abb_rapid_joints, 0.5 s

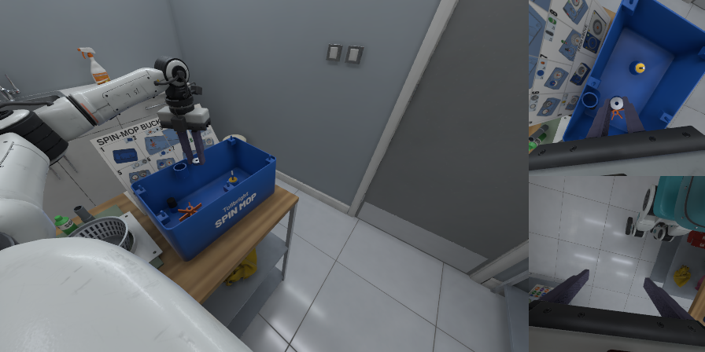R joints 120 73 -86 127 -62 110 -120, 301 -301 322, 0 0 -100, 0 100 0, 128. L joints 82 76 -71 83 -93 101 34, 439 521 205, -1 0 -100, 45 -89 0, 27. Torso joints 391. Base. Head 34 40. Camera 140 48 569, 63 43 -65, 56 -83 0
T_ROB_R: MoveAbsJ [119.9,73.1,-86.1,127.4,-62.2,109.8,-120.4], vmax, fine, tool0;
T_ROB_R: g_MoveTo 128.0;
T_ROB_L: MoveAbsJ [82.0,75.6,-71.0,83.0,-93.1,101.2,33.8], vmax, fine, tool0;
T_ROB_L: g_MoveTo 27.1;
Set_torso [390.6];
Set_base [0.0,0.0,0.0];
Set_head [34.3,40.2];

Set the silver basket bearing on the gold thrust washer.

T_ROB_R: MoveAbsJ [120.0,73.1,-86.0,127.4,-62.1,109.9,-120.4], vmax, fine, tool0;
T_ROB_L: MoveAbsJ [82.0,58.8,-76.5,67.2,-96.4,94.4,34.7], vmax, fine, tool0;
T_ROB_L: g_MoveTo 22.2;
Set_base [-0.1,0.0,0.0];
